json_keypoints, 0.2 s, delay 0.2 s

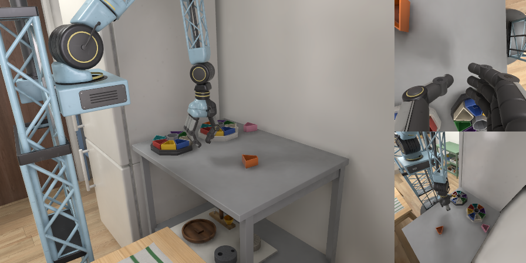R 495 0 92, -6 2 -100, -98 21 6, 29, tips 0 -27 176, 30 25 178, 0 25 178, -30 25 178. Camera -128 -1081 579, 46 82 -34, 86 -50 -6
{"arm": {"points": [502.0, -2.0, 212.2, 518.4, -5.2, 90.9, 471.0, 4.9, 94.0], "thumb": [0.0, -26.7, 175.7], "index": [30.3, 24.7, 177.9], "middle": [0.0, 25.2, 177.8], "ring": [-30.3, 24.6, 177.8]}}

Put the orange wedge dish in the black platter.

{"arm": {"points": [570.1, -108.9, 207.4, 586.9, -115.6, 86.3, 541.3, -97.8, 88.9], "thumb": [0.0, -26.9, 175.4], "index": [30.3, 25.0, 177.7], "middle": [0.0, 25.5, 177.7], "ring": [-30.3, 24.7, 177.7]}}
